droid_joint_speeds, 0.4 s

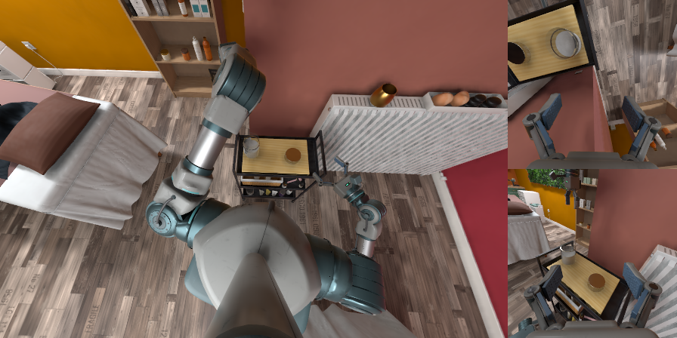R joints -14 29 11 144 -104 56 -39, 371 -163 1129, 61 76 -20, 79 -59 18, 96. L joints 128 -17 146 82 43 62 146, 557 285 1128, 0 0 -100, 0 100 0, 96. Torso joints 470. Base. Camera 41 13 1747, 34 12 -93, 33 -94 0

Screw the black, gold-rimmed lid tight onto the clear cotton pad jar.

[0.00, 0.00, 0.00, 0.00, 0.00, 0.00, 0.00, 0.00, 0.00, 0.00, 0.00, 0.01, 0.00, 0.00, 0.00, 0.00, 0.000, 0.109, -0.157, 0.418]
